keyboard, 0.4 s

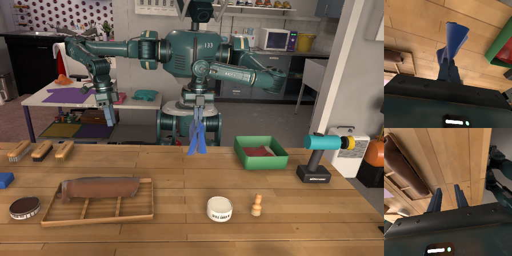R -290 432 937, 18 97 -16, -3 17 98, 30. L 45 415 929, 2 99 -14, 99 0 12, 3. Base. Camera 604, 2 43 90, 100 -6 0

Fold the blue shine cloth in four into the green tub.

L> d3 f7 w1 j1 x3
